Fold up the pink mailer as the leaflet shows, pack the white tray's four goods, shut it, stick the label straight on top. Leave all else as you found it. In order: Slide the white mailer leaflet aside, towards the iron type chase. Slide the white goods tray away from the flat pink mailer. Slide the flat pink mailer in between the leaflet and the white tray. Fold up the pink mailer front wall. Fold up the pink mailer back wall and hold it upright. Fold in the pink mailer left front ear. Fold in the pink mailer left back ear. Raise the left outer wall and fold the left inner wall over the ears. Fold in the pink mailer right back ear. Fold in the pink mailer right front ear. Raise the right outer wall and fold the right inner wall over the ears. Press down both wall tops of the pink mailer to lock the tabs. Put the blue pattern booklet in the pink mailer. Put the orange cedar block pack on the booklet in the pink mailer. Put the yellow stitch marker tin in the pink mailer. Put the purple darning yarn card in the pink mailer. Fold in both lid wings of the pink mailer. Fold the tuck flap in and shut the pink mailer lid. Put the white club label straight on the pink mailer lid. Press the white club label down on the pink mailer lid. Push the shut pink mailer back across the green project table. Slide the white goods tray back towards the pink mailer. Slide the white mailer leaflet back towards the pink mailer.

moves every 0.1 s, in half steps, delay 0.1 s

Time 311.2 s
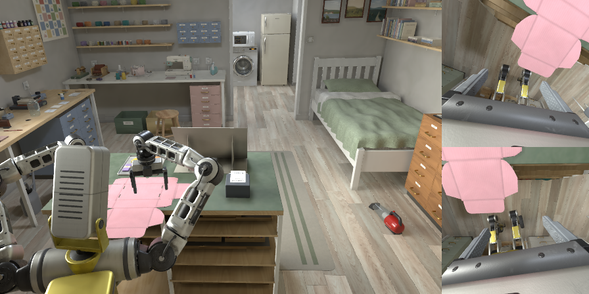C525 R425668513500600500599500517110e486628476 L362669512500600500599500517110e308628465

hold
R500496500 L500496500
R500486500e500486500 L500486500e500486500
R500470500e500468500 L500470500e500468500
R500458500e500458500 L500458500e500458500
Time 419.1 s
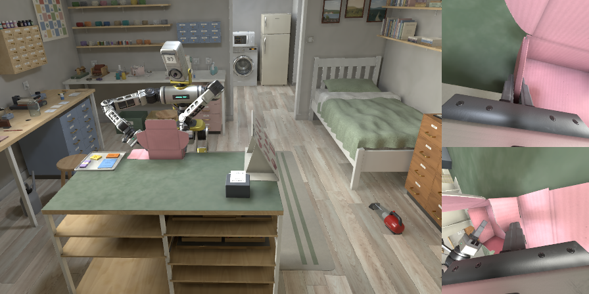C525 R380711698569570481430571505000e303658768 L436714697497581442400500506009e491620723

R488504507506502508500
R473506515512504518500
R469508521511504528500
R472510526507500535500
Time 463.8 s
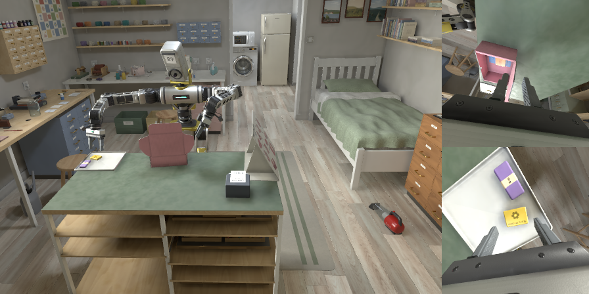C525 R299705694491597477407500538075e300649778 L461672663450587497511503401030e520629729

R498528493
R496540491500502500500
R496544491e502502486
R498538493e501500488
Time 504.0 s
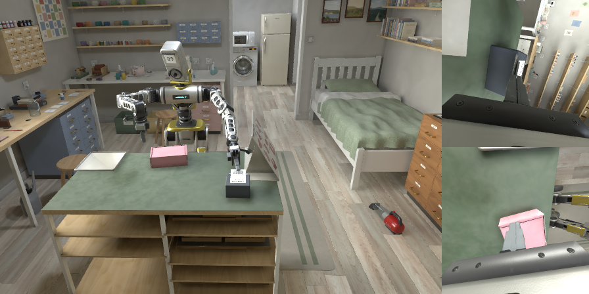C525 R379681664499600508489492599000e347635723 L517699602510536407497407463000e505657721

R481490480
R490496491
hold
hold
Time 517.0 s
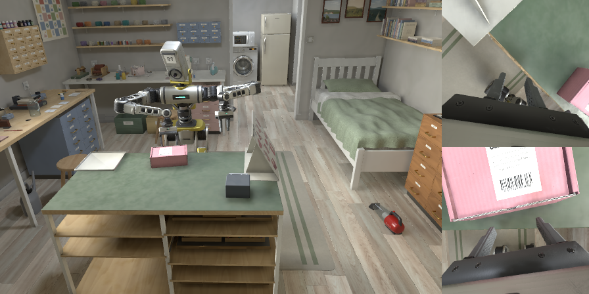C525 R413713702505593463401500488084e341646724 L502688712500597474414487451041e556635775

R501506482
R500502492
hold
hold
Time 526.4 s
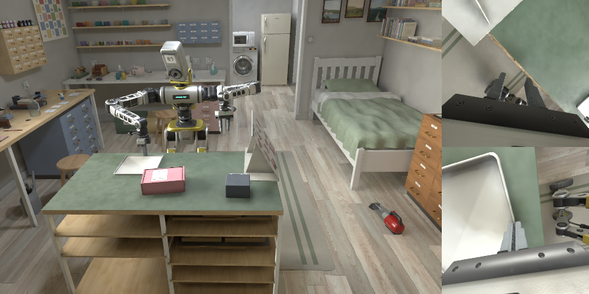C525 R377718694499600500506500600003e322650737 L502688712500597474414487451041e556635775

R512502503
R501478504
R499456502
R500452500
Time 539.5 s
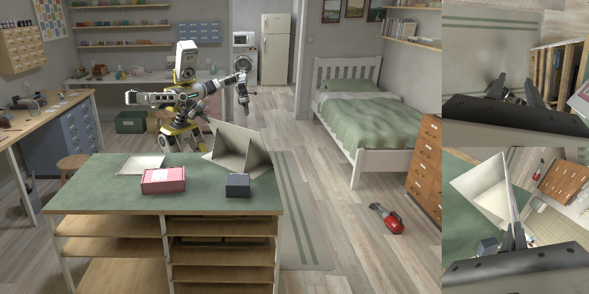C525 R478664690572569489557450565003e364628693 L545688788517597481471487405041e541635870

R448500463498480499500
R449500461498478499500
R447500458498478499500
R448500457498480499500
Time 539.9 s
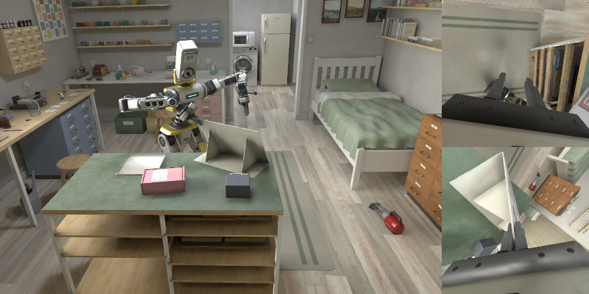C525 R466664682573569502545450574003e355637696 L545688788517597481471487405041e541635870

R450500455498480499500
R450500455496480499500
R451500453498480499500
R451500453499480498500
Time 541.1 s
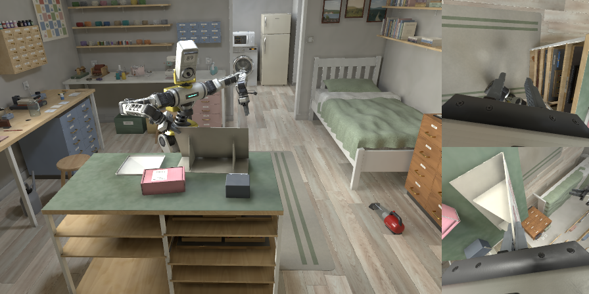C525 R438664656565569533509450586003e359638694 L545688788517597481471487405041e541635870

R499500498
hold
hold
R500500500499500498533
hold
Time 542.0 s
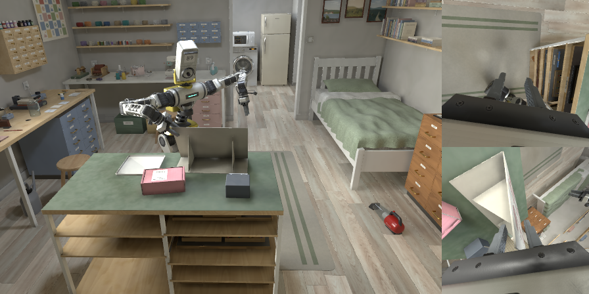C525 R438664655565568533508450586036e358638694 L545688788517597481471487405041e541635870

R473472486500500500505
R466462482
R460458481500500500504
R460458481
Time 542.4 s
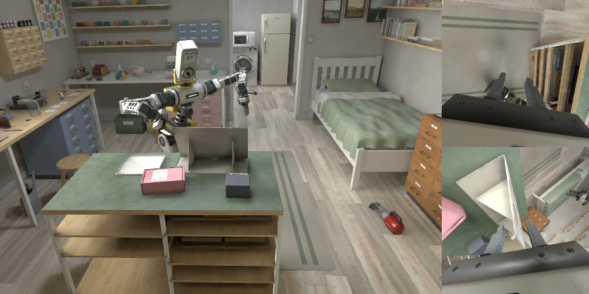C525 R431657652565568533509450586048e359635694 L545688788517597481471487405041e541635870

R462460481
R464460482
R466464497499500502505
R466474524
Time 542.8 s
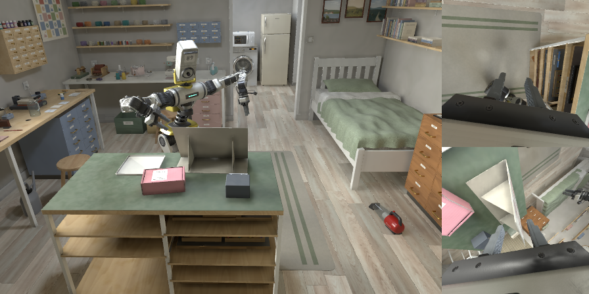C525 R423648648566568533509450586053e360633694 L545688788517597481471487405041e541635870

R470484550500500500505
R475490570
R479496583500500500506
R479496590
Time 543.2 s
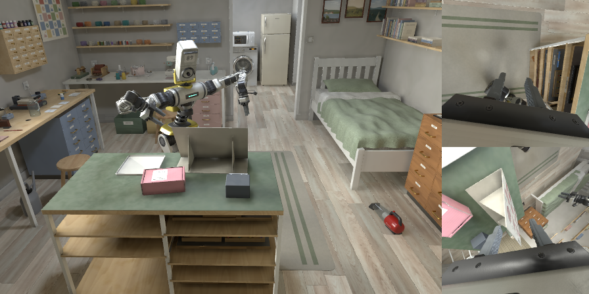C525 R417645660565569532509451587064e349641700 L545688788517597481471487405041e541635870

R480496580
R486498556
R493500533
R498500516
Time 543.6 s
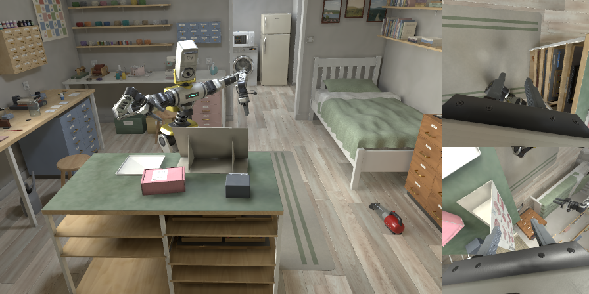C525 R413645675565569532509451587064e343649705 L545688788517597481471487405041e541635870

R498500506502498501503
hold
R500500500500500500500
hold
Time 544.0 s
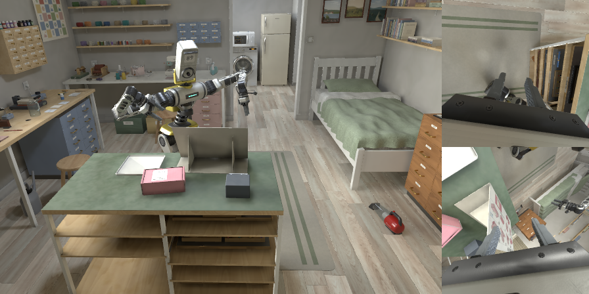C525 R413645676565569533509450586067e343649706 L545688788517597481471487405041e541635870

hold
hold
hold
hold
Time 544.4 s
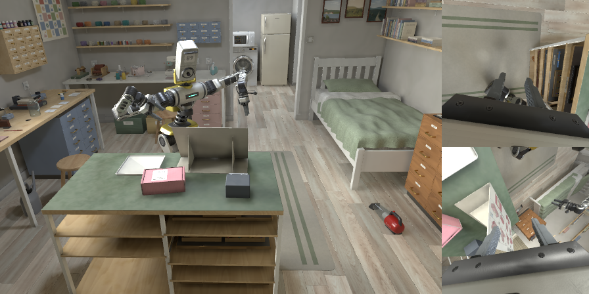C525 R413645676565569532509451587067e343649706 L545688788517597481471487405041e541635870

hold
hold
hold
hold
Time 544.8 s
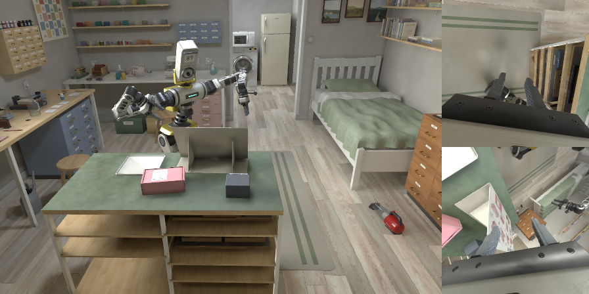C525 R413645676565569532509451587067e343649706 L545688788517597481471487405041e541635870

done
